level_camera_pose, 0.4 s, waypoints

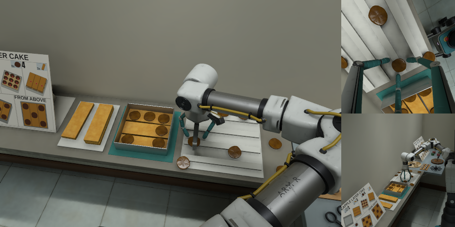R 77 780 526, 0 100 0, -93 0 -36, 57, tips 0 -35 199, 30 17 199, -30 18 199. Base. Camera 1610, -1 77 64, 100 2 0
R519695382500600500407500464057t500500500i500500500m500500500 B500500500

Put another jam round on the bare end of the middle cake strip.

R519698382500600500407500464047t500505499i494497499m505497499
